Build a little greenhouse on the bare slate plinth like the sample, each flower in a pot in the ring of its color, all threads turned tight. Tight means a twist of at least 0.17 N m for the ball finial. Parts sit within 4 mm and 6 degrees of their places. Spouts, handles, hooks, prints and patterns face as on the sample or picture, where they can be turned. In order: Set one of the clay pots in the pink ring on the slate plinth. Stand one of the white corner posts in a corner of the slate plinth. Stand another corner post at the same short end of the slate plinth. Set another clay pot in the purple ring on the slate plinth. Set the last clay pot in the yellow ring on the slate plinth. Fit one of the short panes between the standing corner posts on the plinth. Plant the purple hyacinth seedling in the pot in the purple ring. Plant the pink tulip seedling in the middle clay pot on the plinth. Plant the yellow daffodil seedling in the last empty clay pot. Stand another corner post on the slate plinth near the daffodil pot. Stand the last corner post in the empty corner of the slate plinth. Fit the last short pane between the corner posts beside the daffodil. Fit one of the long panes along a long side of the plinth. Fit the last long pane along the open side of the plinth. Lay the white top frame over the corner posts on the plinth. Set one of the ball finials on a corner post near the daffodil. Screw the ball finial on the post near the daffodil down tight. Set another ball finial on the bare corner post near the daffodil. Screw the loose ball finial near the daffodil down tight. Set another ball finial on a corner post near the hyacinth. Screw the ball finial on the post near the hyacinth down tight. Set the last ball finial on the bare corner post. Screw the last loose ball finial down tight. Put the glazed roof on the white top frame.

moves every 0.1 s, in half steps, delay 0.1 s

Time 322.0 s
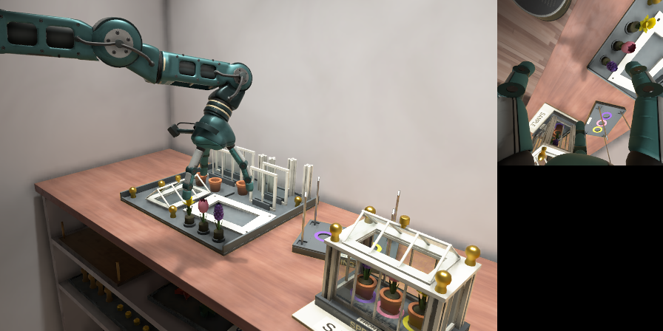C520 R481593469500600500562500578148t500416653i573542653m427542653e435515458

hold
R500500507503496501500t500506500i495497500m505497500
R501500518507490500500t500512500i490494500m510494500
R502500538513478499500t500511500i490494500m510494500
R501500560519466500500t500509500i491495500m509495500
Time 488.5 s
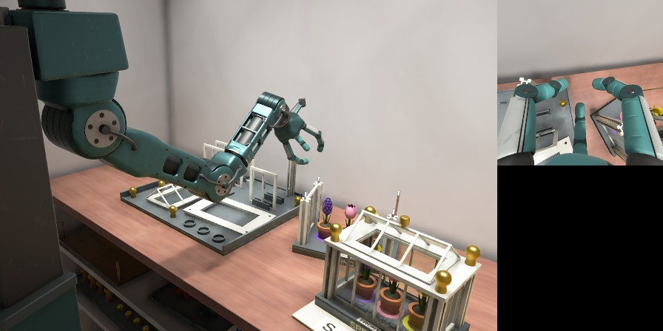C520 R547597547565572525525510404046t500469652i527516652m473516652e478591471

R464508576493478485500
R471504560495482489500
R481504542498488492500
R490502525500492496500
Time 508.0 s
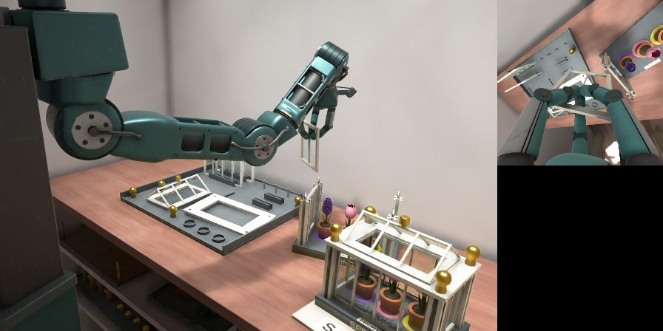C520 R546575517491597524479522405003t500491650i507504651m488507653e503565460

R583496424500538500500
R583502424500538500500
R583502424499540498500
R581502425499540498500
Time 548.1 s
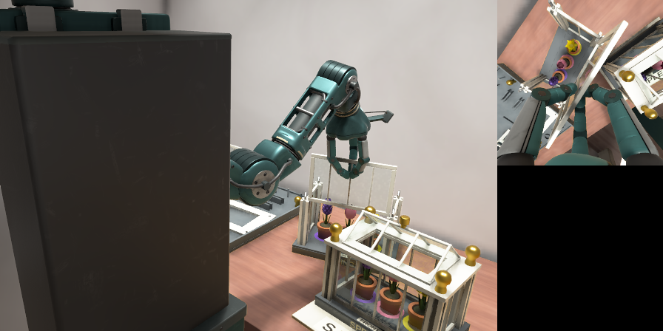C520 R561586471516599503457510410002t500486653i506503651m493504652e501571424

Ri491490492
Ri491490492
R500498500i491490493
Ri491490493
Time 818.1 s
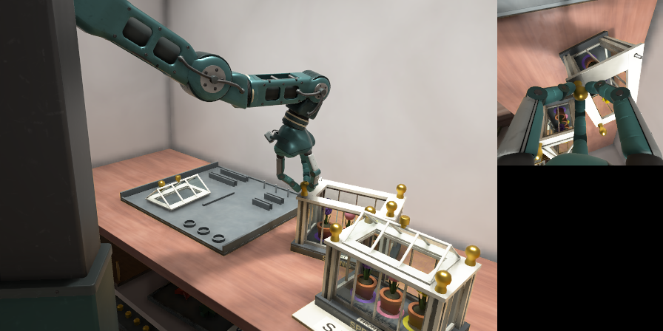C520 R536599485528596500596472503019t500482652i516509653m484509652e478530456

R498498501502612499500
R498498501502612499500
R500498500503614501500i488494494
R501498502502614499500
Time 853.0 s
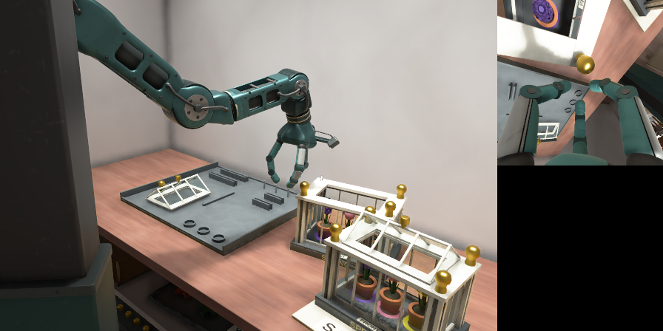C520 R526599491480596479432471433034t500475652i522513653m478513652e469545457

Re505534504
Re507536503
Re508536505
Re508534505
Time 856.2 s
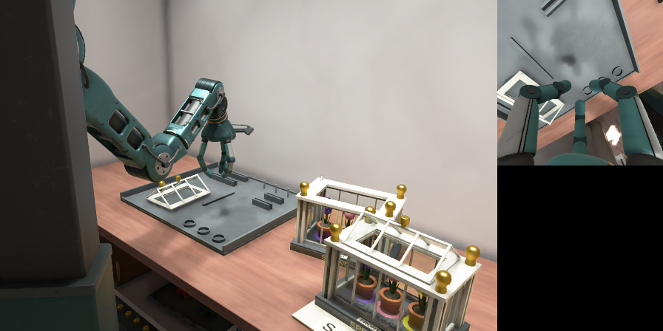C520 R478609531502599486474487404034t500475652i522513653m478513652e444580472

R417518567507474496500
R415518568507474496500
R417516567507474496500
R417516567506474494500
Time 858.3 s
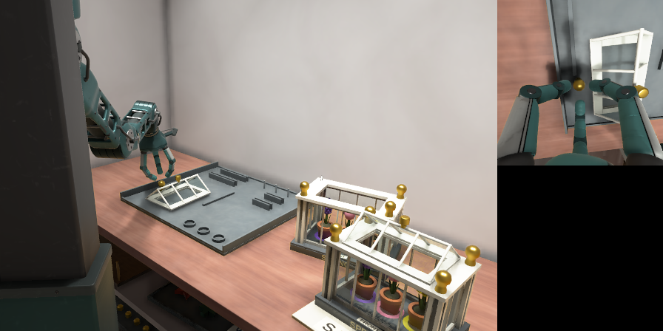C520 R428629573517599505527500404034t500475652i522513653m478513652e419573487

R500540500
R500534500
R500522500
hold
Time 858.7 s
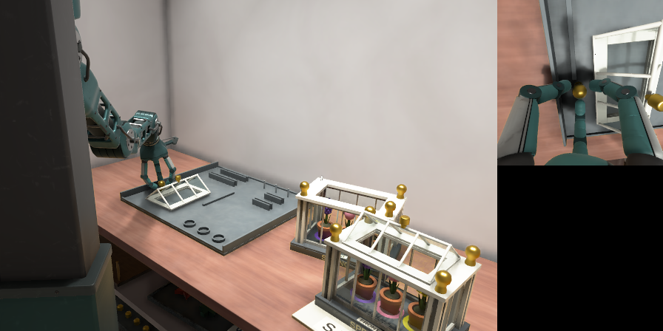C520 R428636573517599505527500404034t500475652i522513653m478513652e419573487

R500502500
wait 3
Rt500504501i496497500m504498501
hold
Rt500504500i495497500m504498500
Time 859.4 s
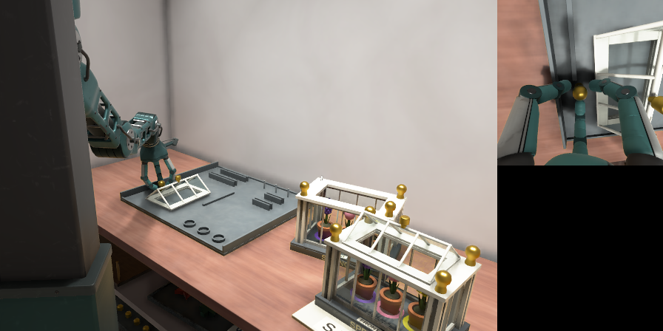C520 R428637573517599505527500404033t500475652i521512653m479512652e419573488

Rt500506500i495497500m505497500
Ri495497500m505497500
Rt500501500i499500500m505497500
Rt500502499i497498499m503498499
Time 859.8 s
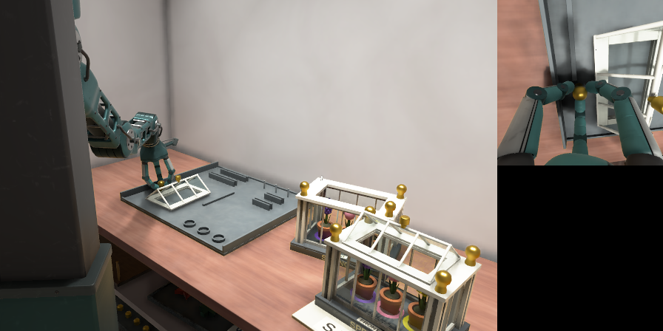C520 R428637573517599505527500404022t500481653i517510653m483510653e419573488

Rt500506497i492496496m506496496
Rt500508496i490494495m508495495
hold
R500494500t500507497
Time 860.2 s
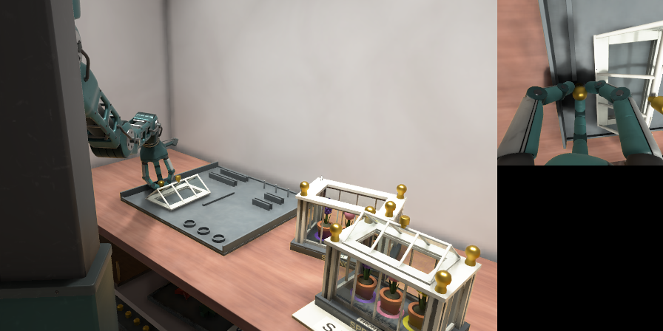C520 R428637573517599505527500404020t500481653i516509653m485509653e419573488

R500484500
R500466500i492495496
R500448500
R500428500
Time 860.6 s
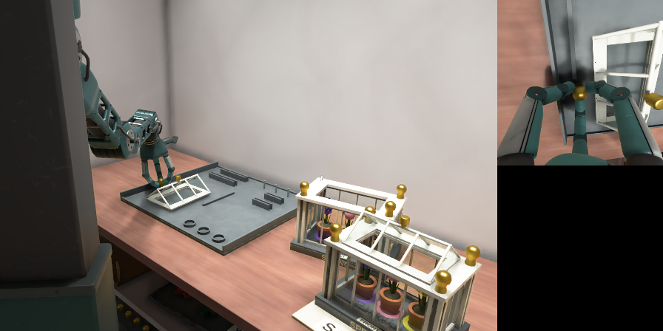C520 R428633573517599505527500404020t500481652i516509653m485509653e419573487

R500412500t500508497i490494495m509495495
R500402500t500509496i489493494m510494494
R500400500t500510496i489493494m511494494
R501404502i489493494
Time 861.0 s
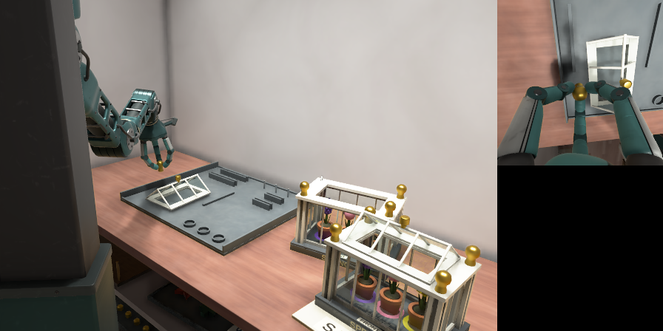C520 R428616573517598505527501404019t500481652i515509652m485509652e419572488

R500414500i489493494
R500426500t500509496i489493494
R500440500
R500456500
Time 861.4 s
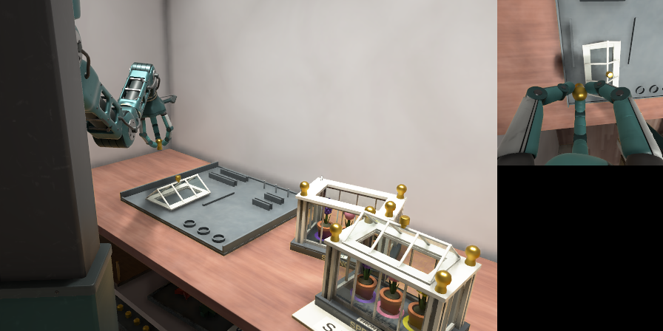C520 R428598573517598505527501404019t500481652i515509652m485509652e419567492

R500472500
R500486500
hold
hold
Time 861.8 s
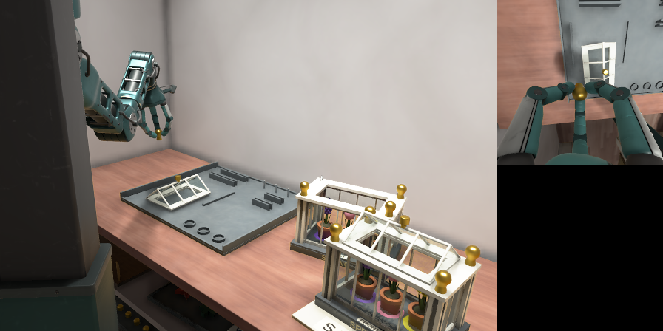C520 R429591573517599505527500404019t500481652i515509652m485509652e420564494

Ri489492494
R500498500i489492494
Ri489492494
Ri489492494
Ri490492494
R500498500i490492494m510493495
Ri490492494m510493495
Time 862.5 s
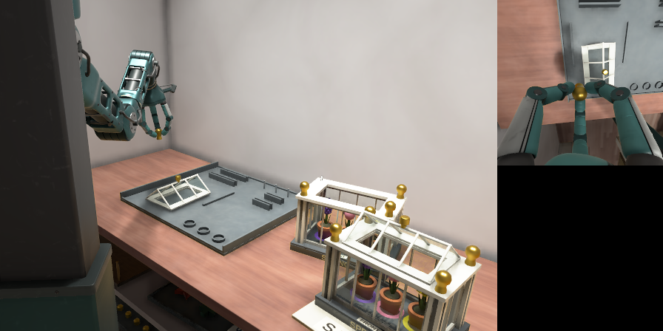C520 R429591573517599505527500404019t500481652i515509652m485509652e420564495

Ri490492495m510493495
R500500500i490492495m510493495
Ri490492495m510493495
Ri490492494m510493494 B500500495
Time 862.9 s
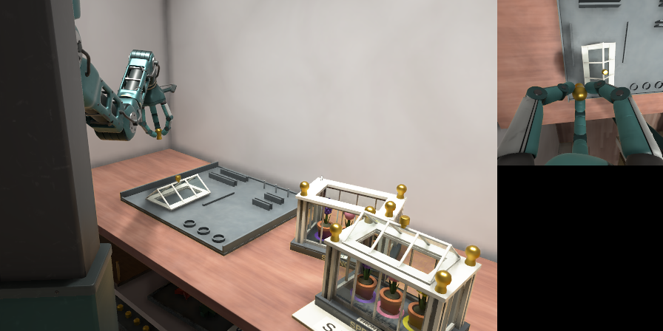C520 R429591573517599505527500404019t500481652i515509652m485509652e420564495

Ri490492494m510493494 B500500485
Ri490492494m510493494 B500500473
R504500500i490492495m510493495 B500500461
R506500499i490492495m510493495 B500500451
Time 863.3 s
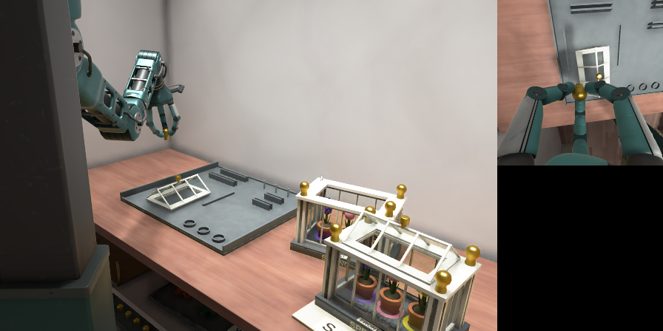C520 R437591572517598504522500402019t500481652i515509652m485509652e423564494

Ri490492495m510493495 B500500442
R502498499t500510496i490492494m510493495 B500500435
R502498499i490491494m510493495 B500500429
Ri490491494m510493495 B500500424
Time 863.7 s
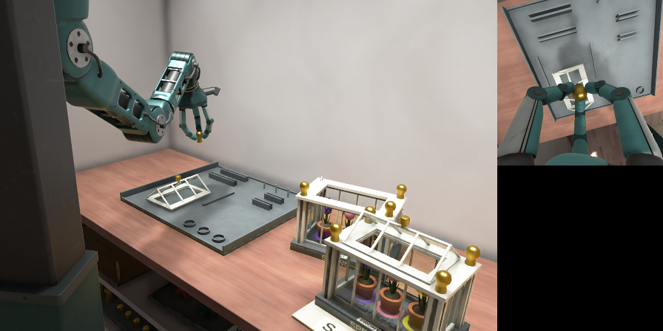C520 R466591566517598501504500400019t500482652i515509652m485509652e438564492

Ri490491494m510493494 B500500419
Ri490491494m510493494 B500500417
Ri490491494m510493494 B500500417
Ri490491494m510493495 B500500419
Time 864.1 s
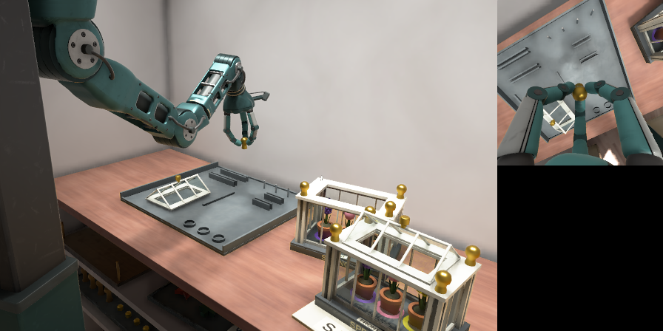C520 R503591550517599497481500402019t500482652i515509652m485509652e457564485

Ri490491494m510493495 B500500422
Ri490491494m510493495 B500500427
Ri490491495m510493495 B500500432
Ri490491495m510493495 B500500440
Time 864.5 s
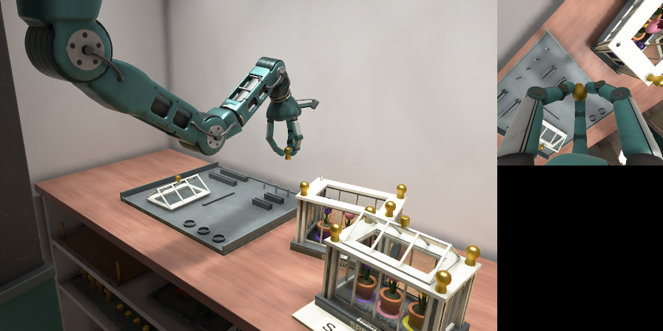C520 R533591527516599493460500408019t500482652i515509652m485509652e475564473

Ri490491495m510493495 B500500449
Ri490491494m510493495 B500500458
R497500502i490491494m510493495 B500500468
Ri490491494m510493495 B500500480
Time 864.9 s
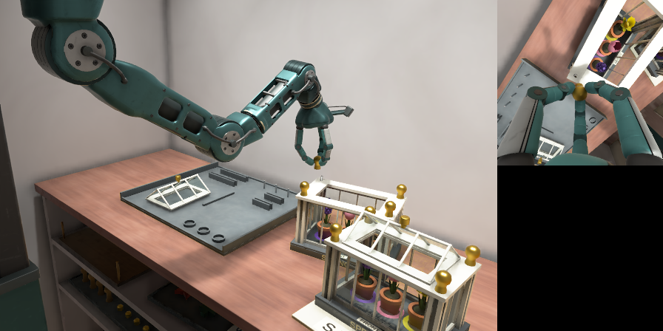C520 R550591509515599491447500415019t500482652i515509653m485509652e485564464

Ri490491494m510492495 B500500491
R498498504i490491494m510492495
Ri490491494m510492495
Ri490491494m510492494
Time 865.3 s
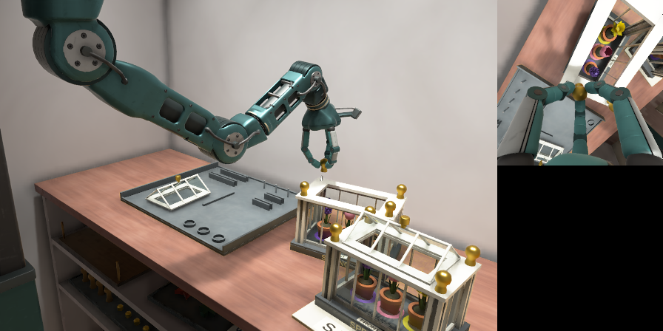C520 R552591506514599491445500417019t500482652i515509653m485509653e487564461

Ri490491494m510492494
Ri490491494m510492494
Ri490491494m509493495
Ri490491494m509493495
Ri490491494m509493495
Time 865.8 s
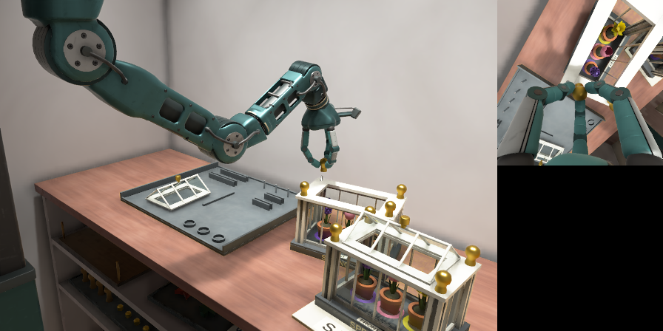C520 R552591506514599491445500417019t500481652i515509652m485509652e487564461

Ri490491494m509492495
Ri490491494m509492495
R500500500500498500500i490491494m509492495
R500500500500492500500i490491494m509492495
R499500503500484500500i490491494m509492495
R499498503500474500500i490491494m509492495
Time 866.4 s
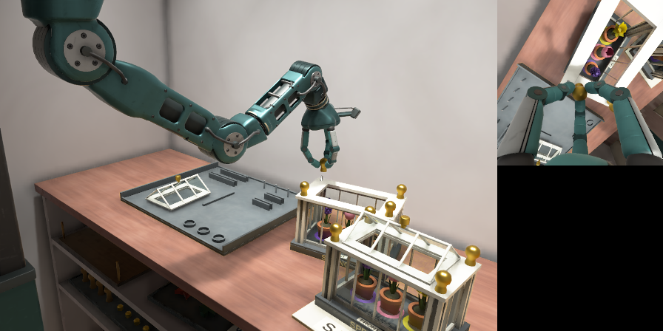C520 R552591506515599491448500414019t500481652i515509652m485509652e487564461

R500498504500464500500i490491494m509492495
R500500504500456500500i490491494m509492495
R501500506500452500500i490491494m509492495
R500500507500450500500i490491494m509492495
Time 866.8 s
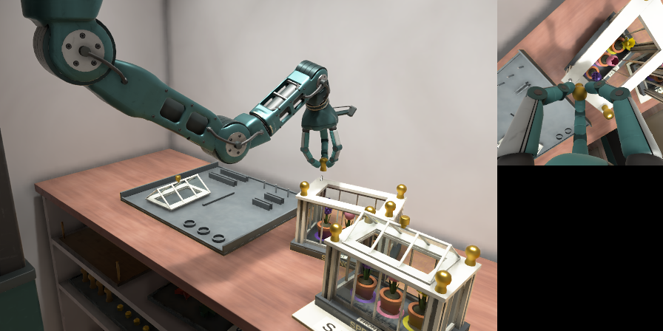C520 R552591507517598495473500404019t500481652i515509652m485509652e488564460

R501500506501450502500i490491494m509492495
R501500506501448502500i490491494m509492495
R501500506500448500500i490491494m509492495
R499502505500450500500i491491494m509492495
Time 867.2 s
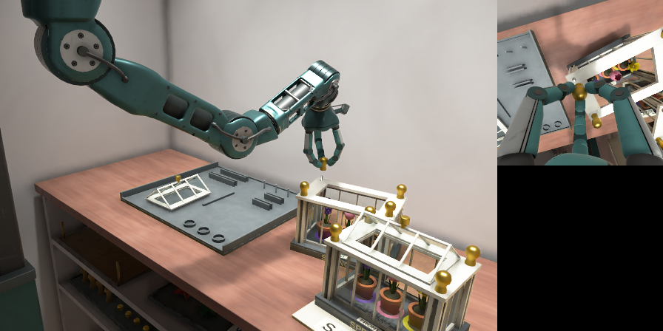C520 R552591509517599502510500401019t500481652i515509652m485509652e492560458

R500504507500452500500i491491494m509492495
R501508506500454500500i491491494m509492495
R500510504500460500500i491491494m509492495
R499512503501468502500i491491495m509492495
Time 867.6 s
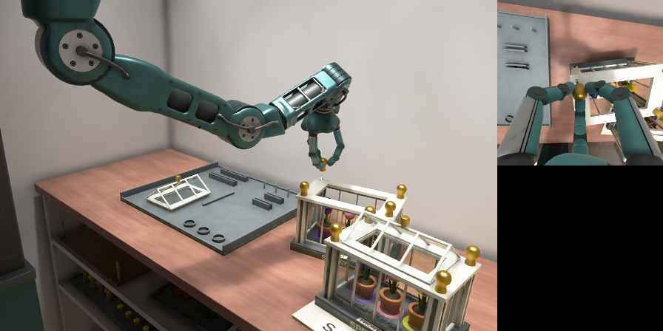C520 R552593511516599507543500410019t500481652i515509652m485509652e496555458

R499510503501478502500i491491495m509492495
R501508502500484500500i491491495m509492495
Ri491490495m509492495
R500502500500496500500i491490494m509492495
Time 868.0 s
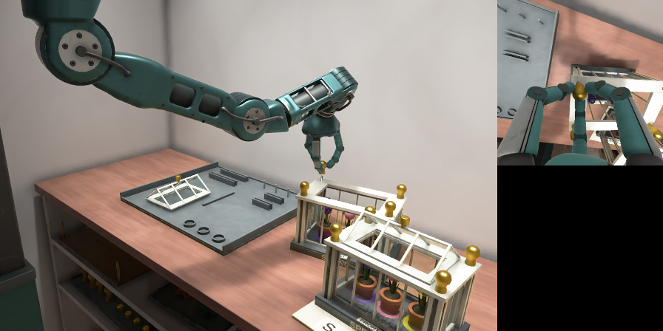C520 R552595511514599510557500418019t500482652i515509652m485509652e498550458

Ri490490494m509492495
Ri491490494m509492495
Ri491490495m509492495
Ri491490495m509492495
Ri491490495m509492495
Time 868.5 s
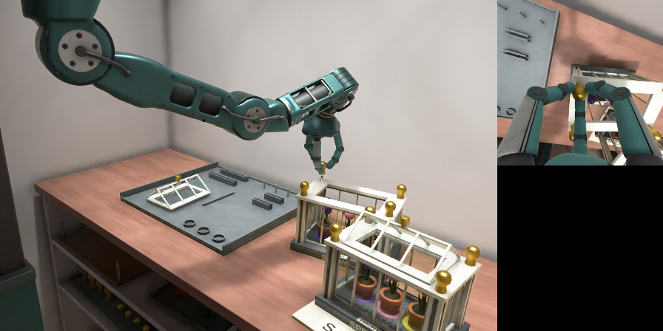C520 R552595511514599510558500418019t500482652i515509652m485509652e498550458

Ri491490494m509492495
Ri491490494m509492495
R501502502i491490494m509492495
R501506502499500503500i491490495m509492495
R501508502500500504500i491490495m509492495
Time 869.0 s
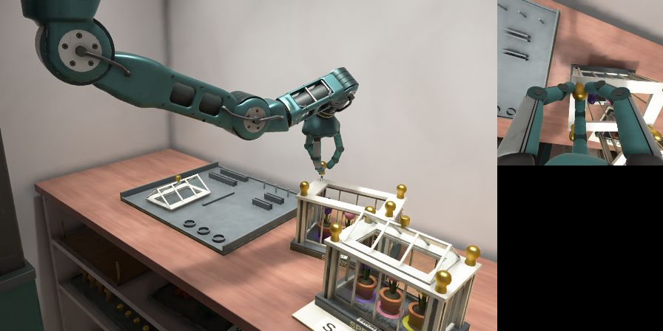C520 R552595511514599510557500418019t500482652i515509652m485509652e498550458

R501514502i491490495m509492495
R502516499i491490494m509492495
R500514500i491490494m509492495
R500510500i491490494m509492495
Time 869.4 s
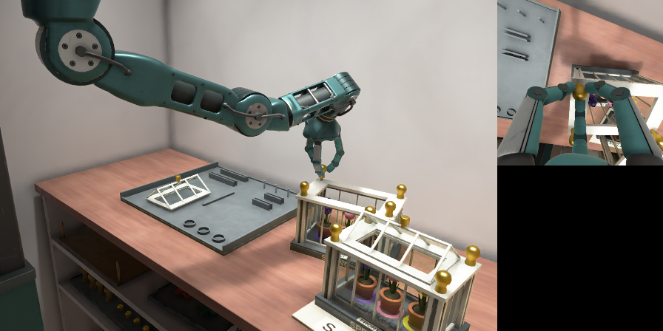C520 R552598512512599510557502418019t500482652i515509653m485509652e499548458

Ri491490494m509492495
R500502500i491490494m509492495
Ri491490494m508492495
Ri491490494m508492495
Ri491490495m508492495
Ri491490494m508492495
Ri491490494m508492495
Ri491490494m508492495
R498502501500506500500i491490495m508492496
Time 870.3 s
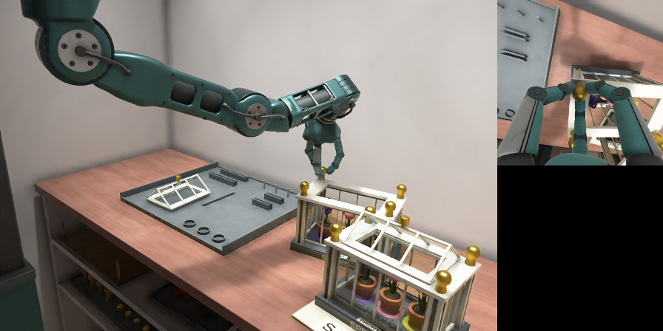C520 R552599511512599510557502418019t500482652i515509652m485509652e499548458

R498502501500518500500i491490495m508492496
R498502501500532500500i491490495m508492496
R498502501500546500500i491490494m508492495
R498502501500564500500i491490494m508492495
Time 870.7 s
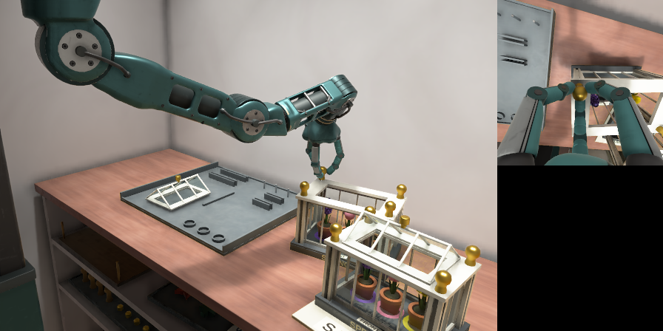C520 R552599511513599509547502412019t500482652i515509652m485509652e497552458

R498502501500586500500i491490494m508492495
R499502503500598500500i491490494m508492495
R499502503500602500500i491490495m508493496
R499502503500596500500i491490495m508493496
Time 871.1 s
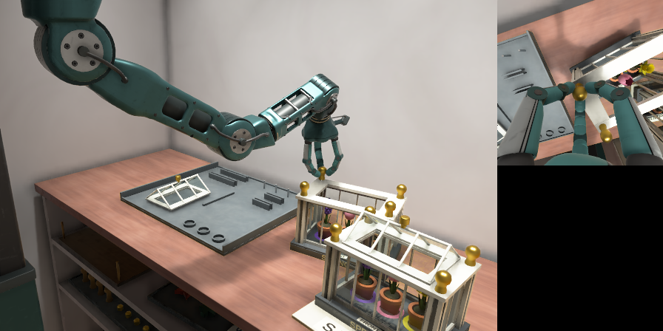C520 R552599511515599500493501400019t500482652i515509652m485509652e490562459

R501502502500580500500i491490495m508492496
R501502502499556498500i491490495m508492496
R500502500499528498500i491490494m508492495
Ri491490494m508492495
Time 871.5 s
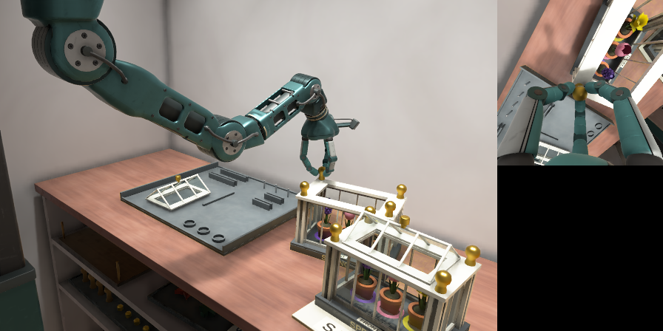C520 R552599512513599492441501419019t500482652i515509652m485509652e486564463

R500502500i491490494m508492495
Ri491490495m508492496
R500502500498498501500t500505498i495494497m504496498
R500502500496494500500t500501500i499499500m501500500
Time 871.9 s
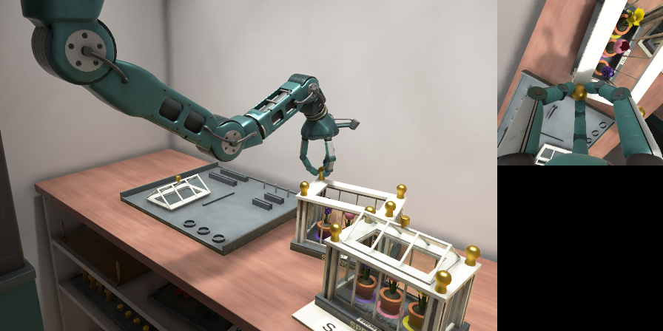C520 R552599512513599492438501422019t500482652i515509652m485509652e485564463

R501502502490484503500t500499500i501500500m499500500
R501502502485474507500t500499500i501501500m499501500
R501500502477464505500t500498500i502501500m498501500
R498500504468454498500t500497500i502501500m497502500
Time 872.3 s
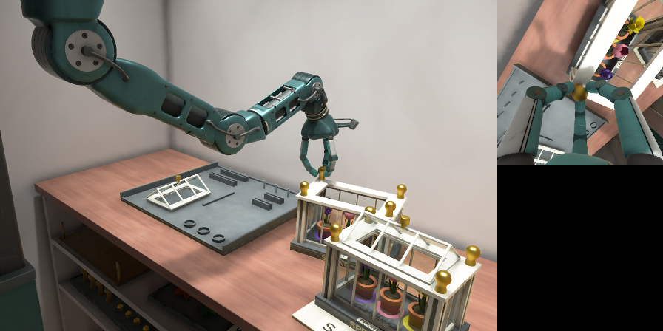C520 R552600512511598485449493414022t500480653i517510653m484509653e487560465

R496498505471438492500
R496498500483414492500i502501500
R495500496492394495500
R499498494498386497500
